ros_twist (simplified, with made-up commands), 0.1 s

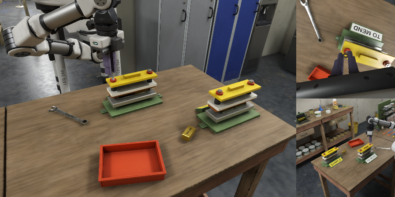R 617 -47 1021, 1 0 -100, -53 85 -1, 13. Base. Camera 1266 -254 1343, -74 40 -55, 47 88 1

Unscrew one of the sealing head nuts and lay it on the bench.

twist: {linear: {x: -0.033, y: -0.111, z: 0.017}, angular: {x: 0.00, y: 0.00, z: -1.99}}
gripper: {position: 0.009}
cmd_vel: {linear: {x: 0.000, y: 0.000}, angular: {z: 0.00}}
